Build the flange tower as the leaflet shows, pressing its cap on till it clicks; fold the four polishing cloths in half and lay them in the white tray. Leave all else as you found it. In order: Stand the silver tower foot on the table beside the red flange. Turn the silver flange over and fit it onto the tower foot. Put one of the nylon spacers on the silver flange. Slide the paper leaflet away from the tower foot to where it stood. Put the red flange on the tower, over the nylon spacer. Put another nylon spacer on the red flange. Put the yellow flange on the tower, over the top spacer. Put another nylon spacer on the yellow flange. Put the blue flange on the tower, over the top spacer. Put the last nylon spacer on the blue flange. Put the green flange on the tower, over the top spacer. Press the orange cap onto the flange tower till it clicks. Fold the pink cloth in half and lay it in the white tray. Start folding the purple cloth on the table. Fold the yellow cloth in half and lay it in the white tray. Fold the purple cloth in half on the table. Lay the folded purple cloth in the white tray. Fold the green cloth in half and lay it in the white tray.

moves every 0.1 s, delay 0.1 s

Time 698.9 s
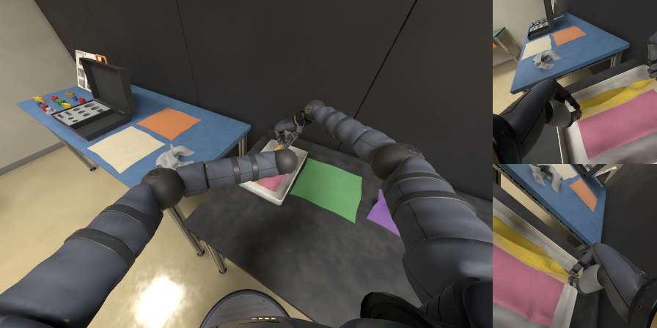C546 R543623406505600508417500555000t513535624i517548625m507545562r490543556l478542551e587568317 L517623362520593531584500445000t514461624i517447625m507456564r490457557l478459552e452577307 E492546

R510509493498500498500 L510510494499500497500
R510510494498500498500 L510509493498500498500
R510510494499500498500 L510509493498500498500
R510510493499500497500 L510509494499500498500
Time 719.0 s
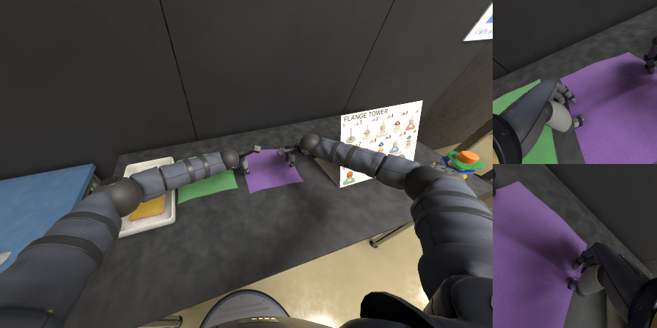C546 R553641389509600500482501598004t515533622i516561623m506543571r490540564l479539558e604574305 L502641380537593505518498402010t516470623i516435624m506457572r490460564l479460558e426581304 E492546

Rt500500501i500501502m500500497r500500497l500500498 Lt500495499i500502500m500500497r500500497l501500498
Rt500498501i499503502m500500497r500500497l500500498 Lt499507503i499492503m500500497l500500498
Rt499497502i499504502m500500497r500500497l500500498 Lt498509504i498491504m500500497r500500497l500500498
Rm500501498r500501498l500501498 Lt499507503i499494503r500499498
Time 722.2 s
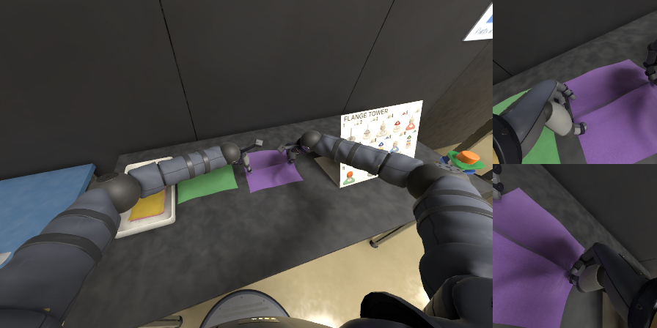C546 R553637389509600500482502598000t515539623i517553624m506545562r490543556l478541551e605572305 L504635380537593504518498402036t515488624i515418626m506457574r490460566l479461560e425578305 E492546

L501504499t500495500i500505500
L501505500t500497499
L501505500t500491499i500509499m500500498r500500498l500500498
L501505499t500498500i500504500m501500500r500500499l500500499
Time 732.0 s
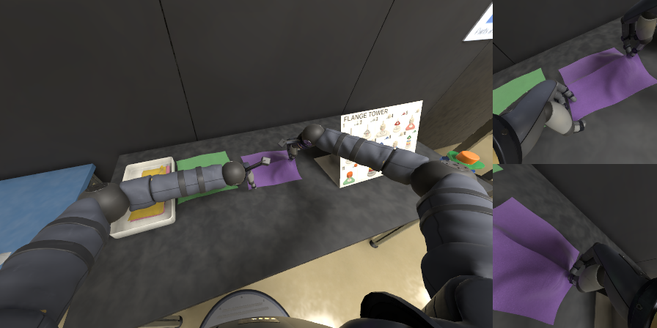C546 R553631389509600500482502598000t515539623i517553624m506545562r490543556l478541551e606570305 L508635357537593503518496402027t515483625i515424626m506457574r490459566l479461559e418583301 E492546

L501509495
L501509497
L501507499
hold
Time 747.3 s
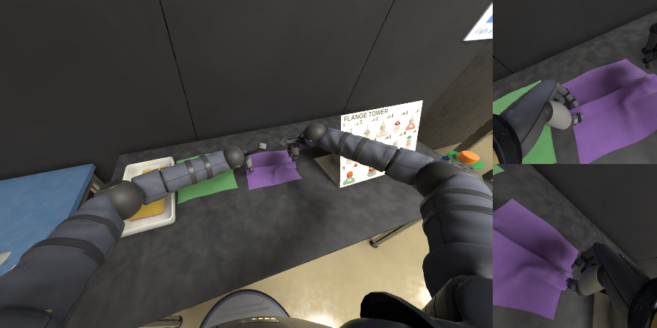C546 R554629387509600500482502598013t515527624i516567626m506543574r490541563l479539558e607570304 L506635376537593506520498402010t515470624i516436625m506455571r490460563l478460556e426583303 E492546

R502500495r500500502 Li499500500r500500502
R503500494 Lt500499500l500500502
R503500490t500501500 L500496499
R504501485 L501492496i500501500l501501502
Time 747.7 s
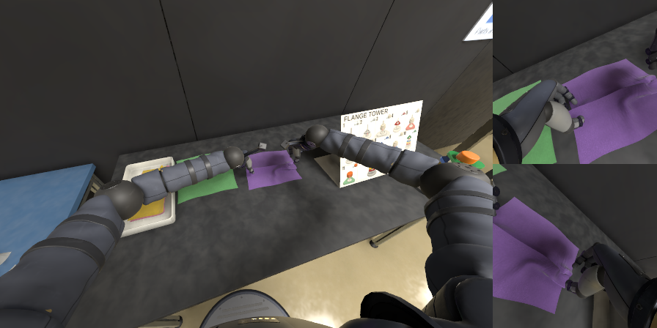C546 R555629385509600500482502598016t515525624i515569626m506543574r490541565l478539560e609569302 L506635376537593506520498402015t515475624i515432625m506457574r490460565l478460558e426583303 E492546

R505502481 L501488492l501501501
R506503480499499500500 L502490485499500500500
R506504480 L503497476498499500500
R505506481499498500500 L504504468498499500500
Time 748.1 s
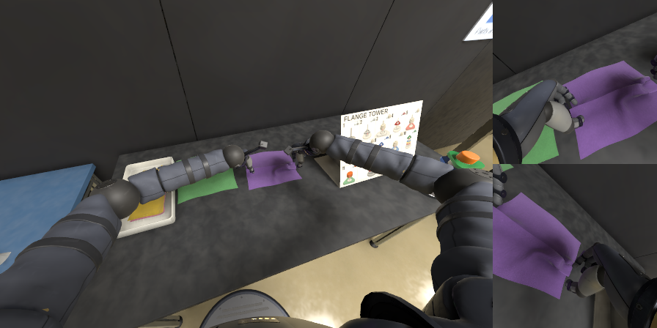C546 R557630377509600499482502598015t515526624i515569626m506543574r490541565l478539560e614569297 L507631373537593506520498402015t515474624i515432625m506457574r490460566l479461559e424582303 E492546

R504507481498498500500 L504506465498499500500e490506494
R504507483498498500500 L504507468498500500500e492505495
R503509487 L502508477e495506496
R502511492 L501511486499500500500
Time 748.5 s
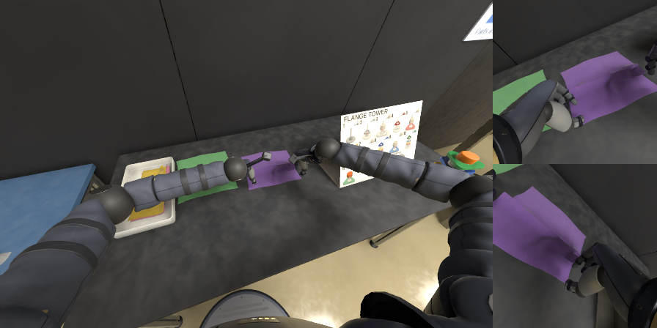C546 R559633369509600498479504598015t515526624i515569626m506543574r490541565l478539560e618569292 L508633359537593504521496402014t515474624i515433625m506457574r490460566l479461559e420585301 E492546

R501512497 L501513494
R500512500 L500512499
R499509501 L500508501
R500505500 L500505500
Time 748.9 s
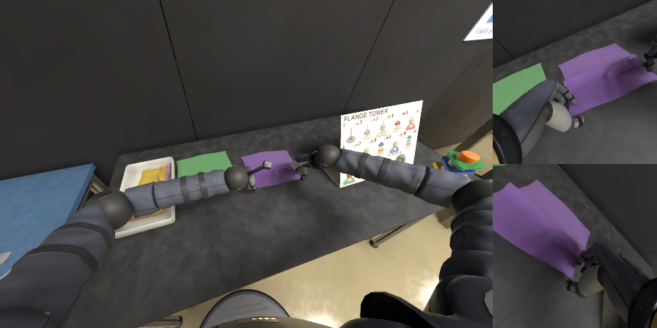C546 R559638367509600497479505598015t515526624i515569626m506543574r490541565l478539560e619571291 L508638355537593503521495402014t515474624i515433625m506457574r490460566l479461559e420588299 E492546

hold
R500501500
L500500500
hold
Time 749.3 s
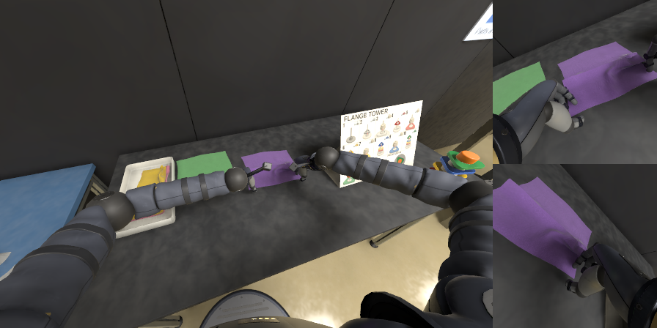C546 R559639367509600497479505598015t515526624i515569626m506543574r490541565l478539560e618571291 L508639355537593503521495402014t515474624i515433625m506457574r490460566l479461559e420589299 E492546

hold
R500500499 L500501500
R500501499 L500503500
L500503499
L500503500
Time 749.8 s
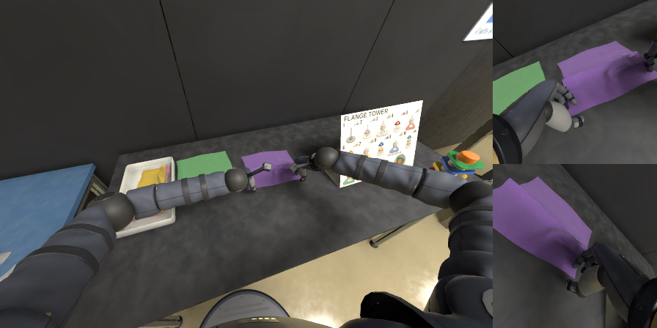C546 R559640367509600497479505598015t515526624i515569626m506543574r490541565l478539560e618571291 L508640355537593503521495402014t515474624i515433625m506457574r490460566l479461559e420589299 E492546

R499501500 L500503500
hold
R500501500
R501502499i500499499 L501503498i500500501
R502502495 L501503495
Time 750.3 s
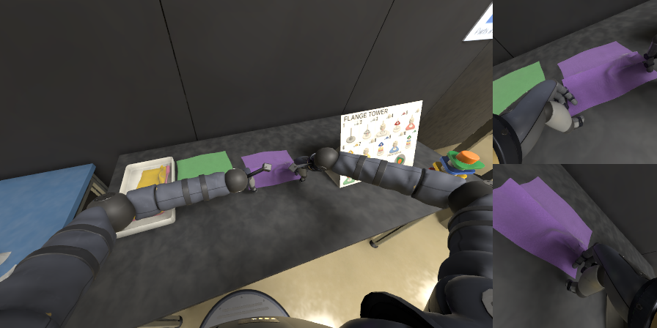C546 R559640367509600497479504598015t515526624i515569626m506543574r490541565l478539560e618572292 L508640355538593504521495402014t515474624i515433625m506457574r490460566l479461559e420589299 E492546

R502502491i500498499 L502503492i500500501
R503501490i500497500 L503504490
R503501489i500496500 L503504489i500504499
R503502489 L503504489i501507498
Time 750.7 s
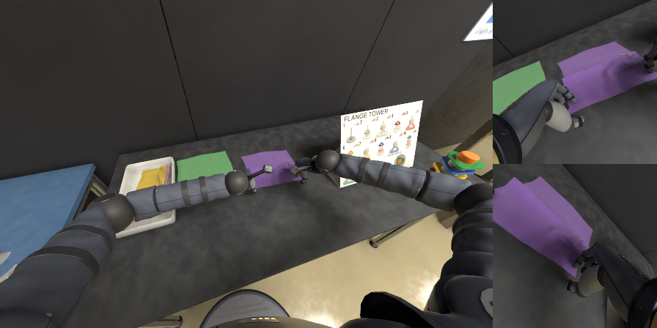C546 R560640364509600498479504598015t515526624i515569625m506543574r490541565l478539560e620571289 L509640353538593504521496402017t515474624i515427627m506456574r490460566l479461559e420590298 E492546

R503502490 L503504489
R503502489i501495499 L502504490i500506499
R503502489499500499500 L502503490i500505499
R503502489 L502503490
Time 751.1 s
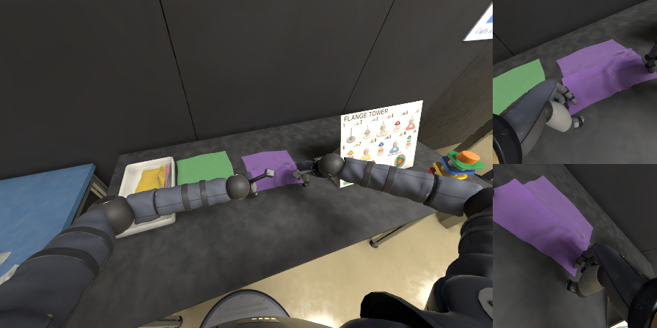C546 R561640360509600498479504598015t515526624i515569626m506543574r490541565l478539560e622570287 L510640349538593504521496402015t515474624i516432625m506456574r490460566l479461559e420591298 E492546

R503502489i500496500 L502504490i500505499
R503502489 L502503490
R503502489 L502504490
R504502489 L502504490
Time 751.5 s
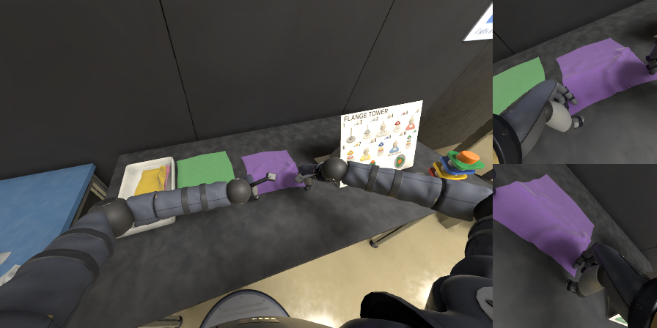C546 R562640356510600498479504598015t515526624i515568626m506543574r490541565l478539560e624570284 L511640346538593504521496402014t515474624i515433625m506456574r490460566l479461559e420592297 E492546

R503502491 L502504490
R502502494i501496499
hold
hold
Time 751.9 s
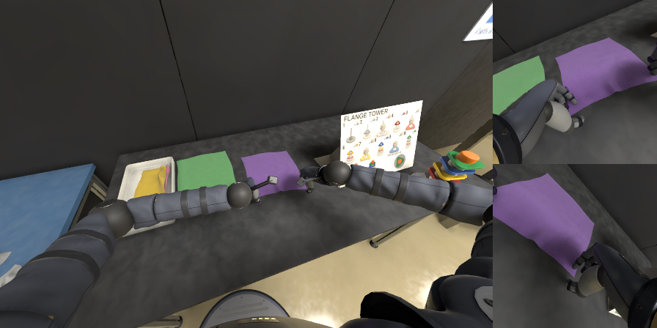C546 R562640352510600498479504598014t515526624i515567626m506543574r490541565l478539560e625569282 L511640343538593504521496402015t515474624i515432625m506456574r490460566l479461559e420593297 E492546

Li499505500
R500500499 L500502498
R500496499i500498499 L500499498
R500492502 L500495500
R498489507i500501500 L499490505
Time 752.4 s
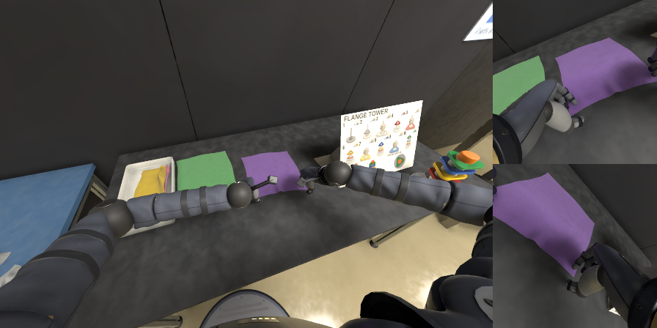C546 R562640352510599497479505598013t515526624i516564625m506543574r490541565l478539560e625569282 L511640343537593504521495402013t515474624i515435626m506456574r490460566l479461559e419593297 E492546

R496490513i500503501 L497490512499501500500i500498500
R494494522499501500500 L495494522i500496500
R492499528499502500500 L495498528499501500500e501490506
R492501527 L495501527499502499500e502491505
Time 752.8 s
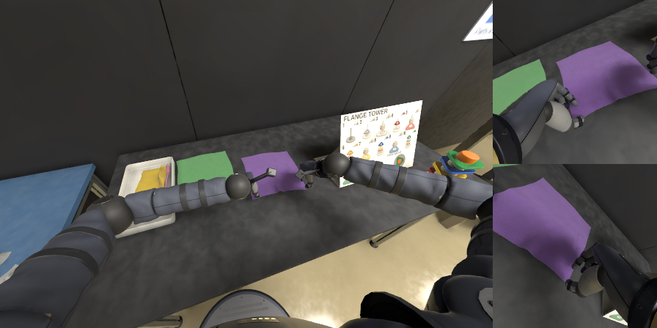C546 R561636358510599497479505598014t515526624i516566625m506543574r490541565l478539560e623569286 L510636348537593502520494402013t515474624i515435625m506456574r490460566l479461559e419590298 E492546

R494502521500501500500 L496502521e502495503
R497505510 L498506510
R500508502 L500508502
R501507500 L500506499
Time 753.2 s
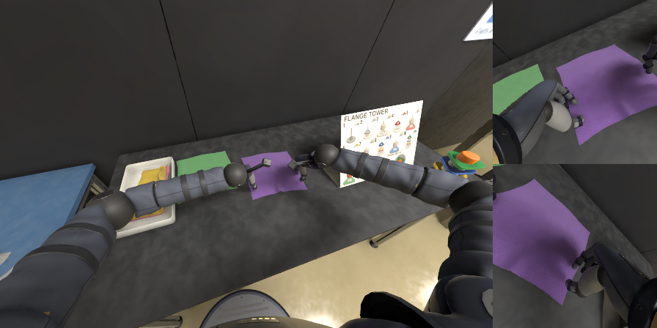C546 R559637366510599495481506598014t515526624i516567625m506543574r490541565l478539560e618571291 L509638356538592500518493402014t515474624i515433625m506456574r490460566l479461559e420588299 E492546

R500504500 L500504499
hold
hold
hold
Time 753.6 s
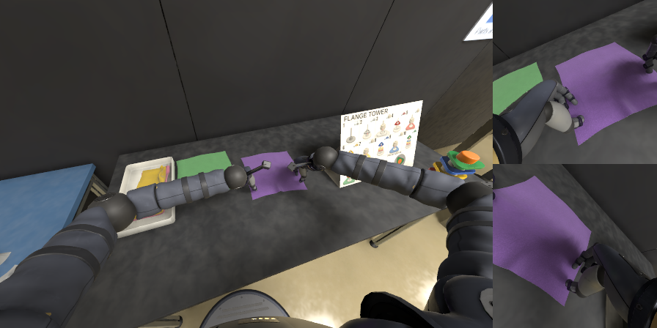C546 R559639366510599496481506598014t515526624i516567625m506543574r490541565l478539560e618572291 L509640356538592501519493402014t515474624i515433625m506456574r490460566l479461559e420589299 E492546

hold
R500501500 L500500500
L500501500
R500502500 L500502500
L500502500
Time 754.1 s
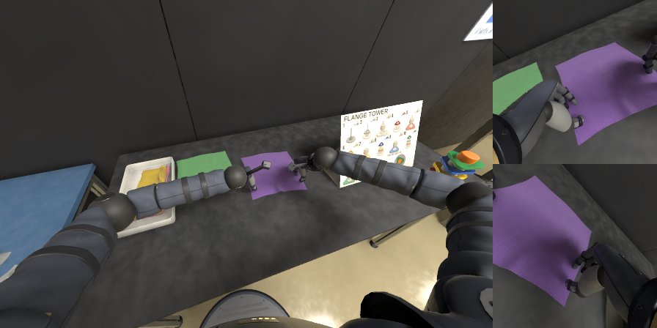C546 R559640366510599496481506598014t515526624i516567625m506543574r490541565l478539560e618572292 L509640356538592501519493402014t515474624i515433625m506456574r490460566l479461559e421590299 E492546

L500503500
R500501500
R500502500
Li499498500
R500502501i499501500
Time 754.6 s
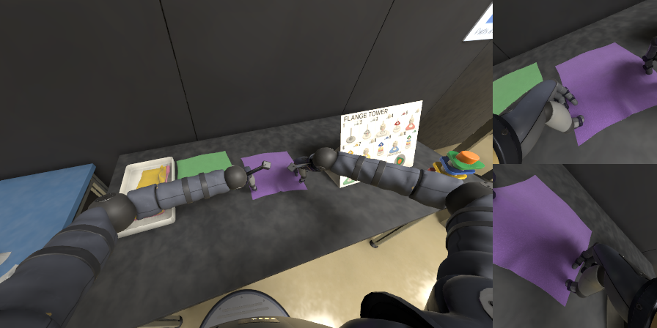C546 R559640367510599496481506598014t515526624i516567625m506543574r490541565l478539560e618573292 L509640357538592501519494402014t515474624i515434625m506456574r490460566l479461559e421590299 E492546

R499502502 L500503502
R499502504 L499503504
R499502505 L498503505
R499502506i499504501 L498502506i499496501
